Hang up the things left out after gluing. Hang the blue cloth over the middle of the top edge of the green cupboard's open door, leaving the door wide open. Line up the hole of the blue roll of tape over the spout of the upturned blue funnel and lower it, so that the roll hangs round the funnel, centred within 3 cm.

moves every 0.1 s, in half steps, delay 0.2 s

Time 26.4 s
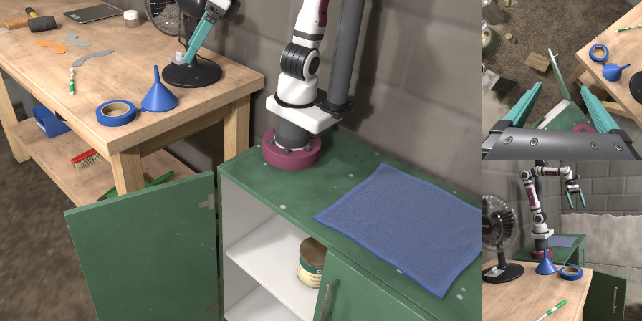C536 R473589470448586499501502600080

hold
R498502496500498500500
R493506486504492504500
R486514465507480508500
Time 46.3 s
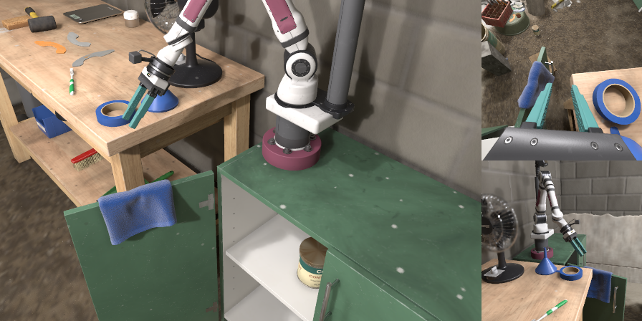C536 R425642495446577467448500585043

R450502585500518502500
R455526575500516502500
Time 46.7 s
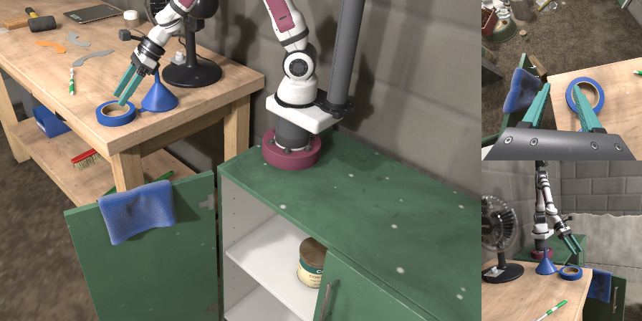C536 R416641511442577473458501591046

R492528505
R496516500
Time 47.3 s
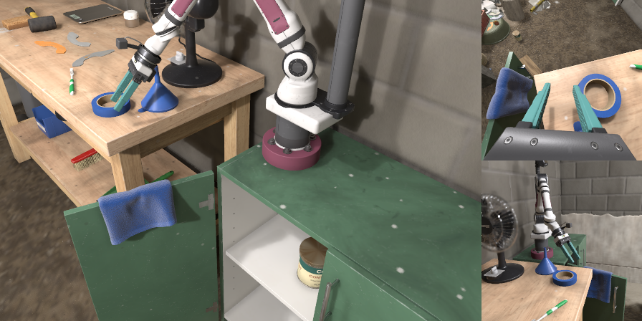C536 R413647514441576474461500592046

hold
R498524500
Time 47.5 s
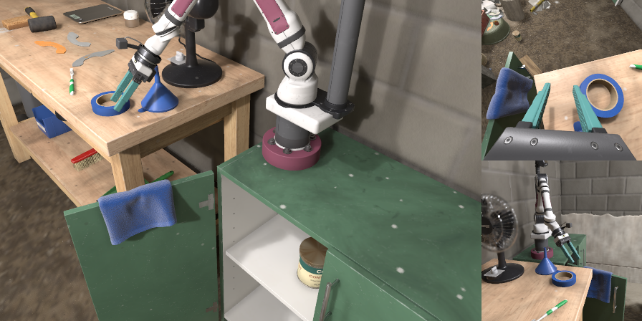C536 R413647514440576474461500592046

R494546498
R494552498
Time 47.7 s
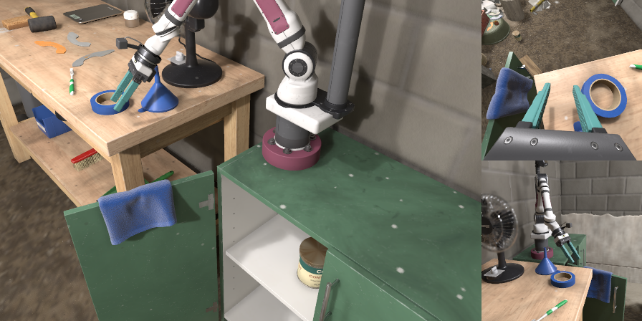C536 R413648514440576474461500592046

R494544498
R496526500
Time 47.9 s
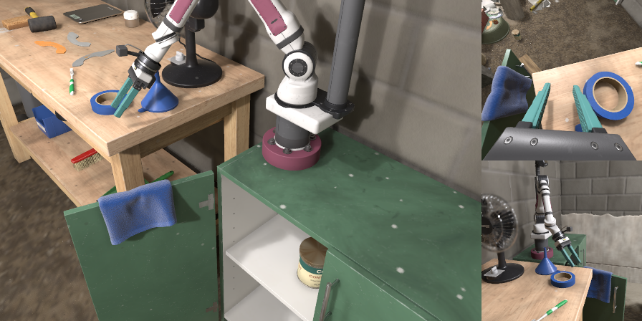C536 R412654513441576474461500592046

hold
hold
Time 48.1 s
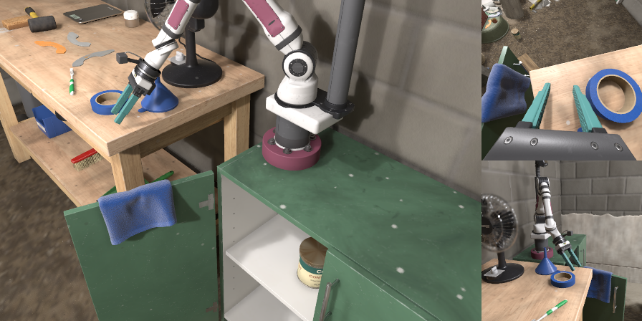C536 R411657513440576474461500592046

R500500500500500500460
R500500500500500500460
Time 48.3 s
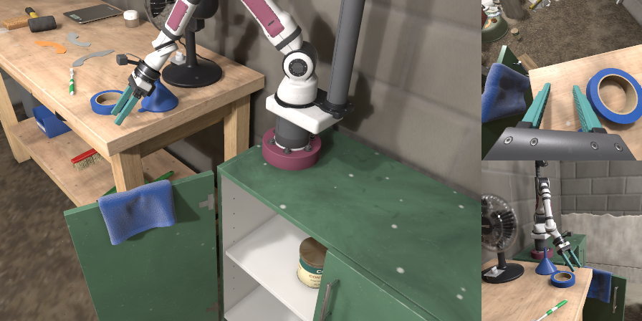C536 R411657513440576474461500592046

R500500500500500500460
R500500500500500500470
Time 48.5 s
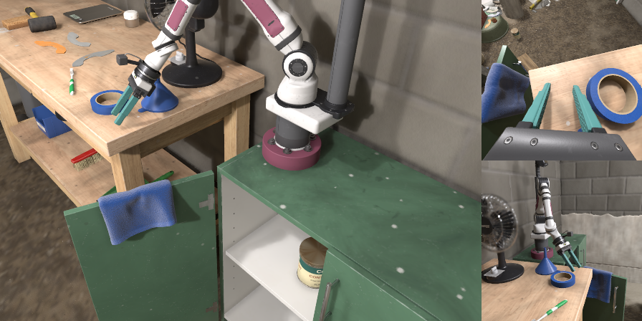C536 R411657513440576474460500592030

hold
hold
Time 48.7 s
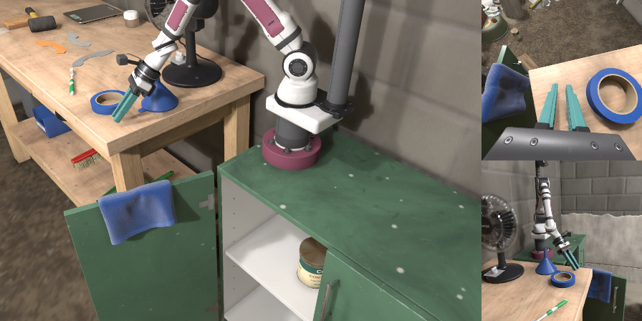C536 R411657513440576474460500592002

hold
hold
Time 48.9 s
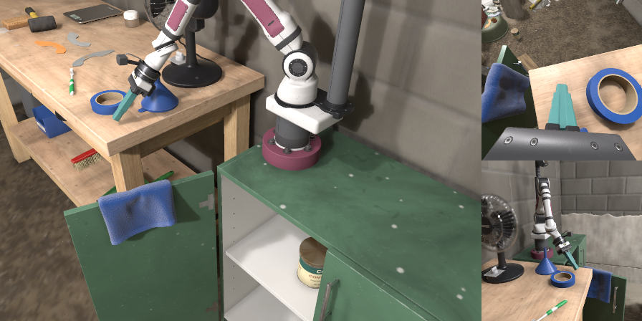C536 R411657513440576474460500592000

R498482502500500500521
R496464506500502500540
R489456519500504500540
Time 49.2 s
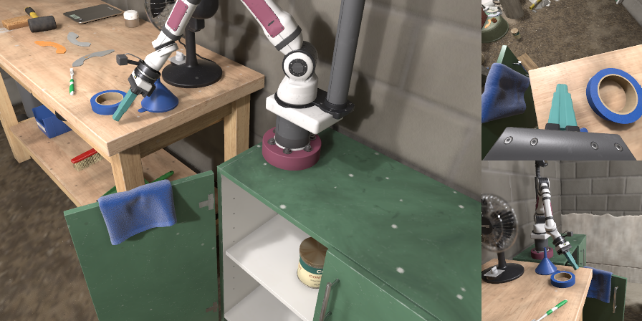C536 R411656513440576474460500592000

R482458535500506500540
R473478552500510500531
